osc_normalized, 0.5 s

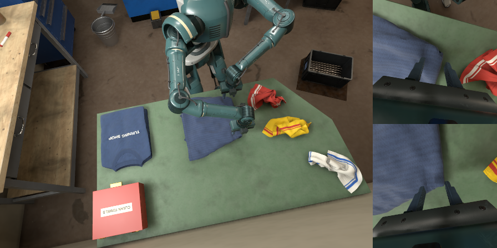R 498 -260 869, 0 0 -100, 57 82 0, 47. L 319 -129 874, 0 1 -100, 57 82 1, 47. Base. Camera 607 -653 1843, -32 22 -92, 70 71 -8

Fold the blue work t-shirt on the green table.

[0.019, 0.009, -0.163, 0.000, 0.000, 0.000, 0.15, 0.014, 0.005, -0.170, 0.000, 0.000, 0.000, 0.15, 0.000, 0.000, 0.000]
